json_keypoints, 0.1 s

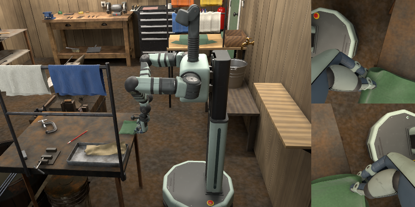R 411 -51 731, 69 31 -65, -59 -27 -76, 1, tips 13 30 106, 18 43 106, 3 43 106, -11 39 102. L 411 53 731, 69 -33 -64, 57 -29 77, 1, tips 13 -30 107, 17 -44 106, 1 -42 106, -12 -40 103. Base. Camera 105 1494 1724, 10 -87 -47, -99 -9 -4
{"right": {"points": [328.2, -88.4, 809.4, 417.4, -47.9, 739.3, 405.1, -53.5, 723.4], "thumb": [13.0, 29.8, 105.7], "index": [17.7, 43.4, 105.9], "middle": [3.3, 43.2, 106.3], "ring": [-10.8, 39.0, 102.3]}, "left": {"points": [328.0, 92.7, 808.3, 417.1, 49.8, 739.4, 405.2, 55.7, 723.5], "thumb": [12.5, -29.5, 106.6], "index": [17.3, -43.7, 105.9], "middle": [1.1, -42.1, 106.3], "ring": [-11.7, -39.9, 103.1]}, "base": [0.0, 0.0, 0.000]}

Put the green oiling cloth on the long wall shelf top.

{"right": {"points": [327.7, -88.9, 810.8, 416.7, -48.5, 740.4, 404.9, -53.9, 725.2], "thumb": [15.0, 52.8, 96.7], "index": [17.0, 31.2, 100.8], "middle": [3.3, 36.2, 102.3], "ring": [-10.4, 38.9, 102.1]}, "left": {"points": [329.5, 92.5, 810.5, 417.7, 49.9, 740.4, 406.1, 55.7, 725.2], "thumb": [16.5, -67.1, 89.3], "index": [15.9, -24.2, 96.8], "middle": [4.7, -31.8, 100.9], "ring": [-10.0, -35.0, 100.7]}, "base": [0.0, -0.2, 0.000]}
